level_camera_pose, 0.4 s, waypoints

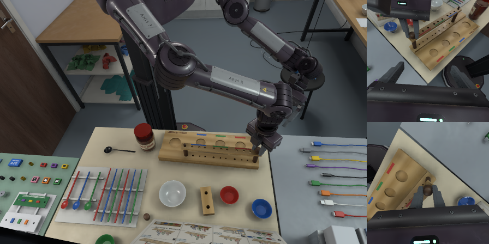R 216 717 439, 0 100 0, 59 0 -81, 21. L 291 674 567, -57 71 -41, -58 0 81, 110. Base. Camera 831, -7 77 63, 100 9 0
R554679360500600500559500419021 L573668392443571459442500581110 B500500500

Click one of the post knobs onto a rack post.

R554681360500600500559500419000 L573669392
